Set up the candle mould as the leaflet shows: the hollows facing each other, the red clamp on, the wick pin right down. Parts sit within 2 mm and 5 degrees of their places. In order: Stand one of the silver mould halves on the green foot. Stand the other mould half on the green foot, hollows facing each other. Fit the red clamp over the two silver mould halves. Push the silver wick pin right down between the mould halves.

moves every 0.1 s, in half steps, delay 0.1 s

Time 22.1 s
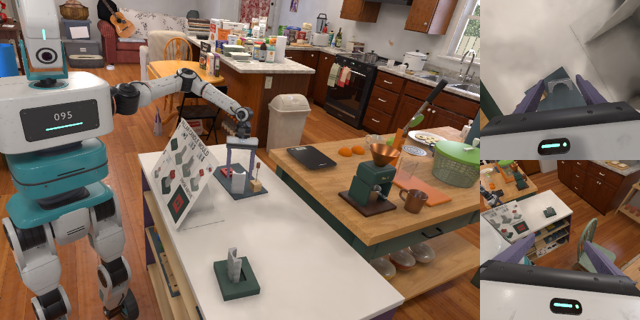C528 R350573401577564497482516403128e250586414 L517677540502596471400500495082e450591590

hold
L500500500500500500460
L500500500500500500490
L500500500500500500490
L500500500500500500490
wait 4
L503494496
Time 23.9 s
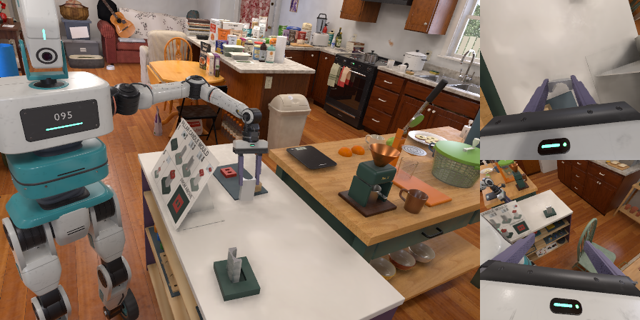C528 R350573401577564497482516403128e250586414 L527669515508596473405500470056e462596581

L520484396499442498500
L511488396499442498500e548512439
L507488396497442499500
L501490397498442501500
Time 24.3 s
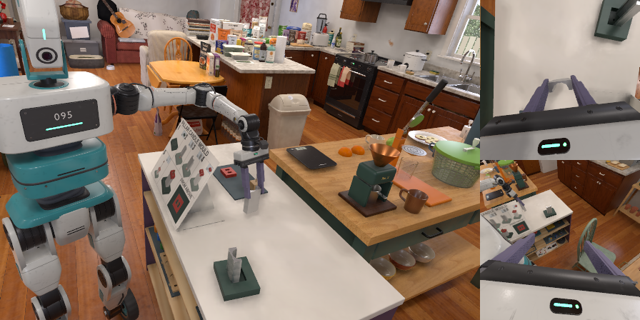C528 R350573401577564497482516403128e250586414 L531666493520596479426501433056e472600569

L497496399498442501500
L494496398499442498500
L490496398499442498500
L487498397500442500500
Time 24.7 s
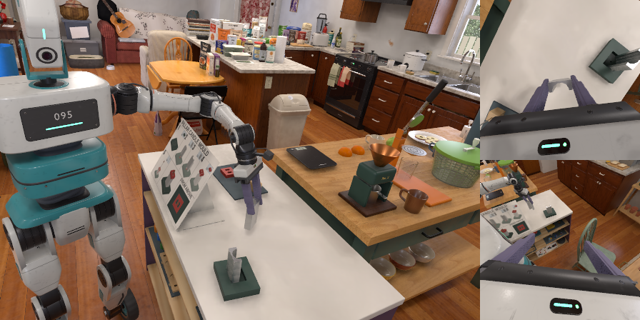C528 R350573401577564497482516403128e250586414 L530666470527596489462500408056e481602550

L486500398500442500500
L486500398499442498500e504498371
L484500399499444498500
L485502401499448498500
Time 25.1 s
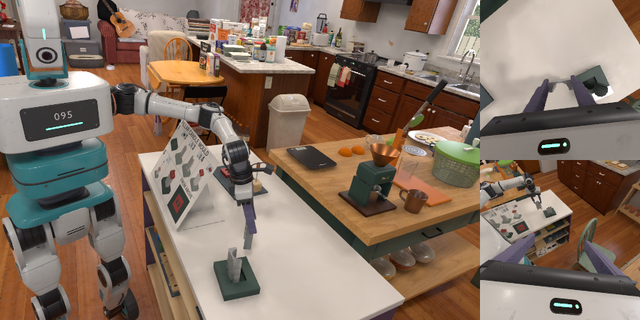C528 R350573401577564497482516403128e250586414 L528666448529596502505501400056e484604522

L485506402499456498500
L487510419499474498500
L491512440499490498500
L497510466497498499500
